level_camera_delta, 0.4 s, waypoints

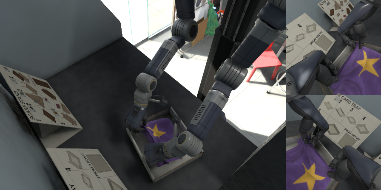R -47 887 427, 12 99 -11, -61 -1 -79, 5, tips 11 16 125, 19 34 118, 5 38 119, -13 47 122, -27 49 109. L 8 887 325, -2 99 16, 100 1 4, 1, tips 11 -17 125, 19 -31 116, 5 -37 120, -12 -47 122, -28 -49 110. Base. Camera 1738, -3 82 58, 100 4 0

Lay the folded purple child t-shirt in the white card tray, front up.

R493516494495499510495t499504500i499495497m500500500r500500500l500500500 L493516497495500509499t499497500i500503498m500500499r500500500l500500500 B500500500
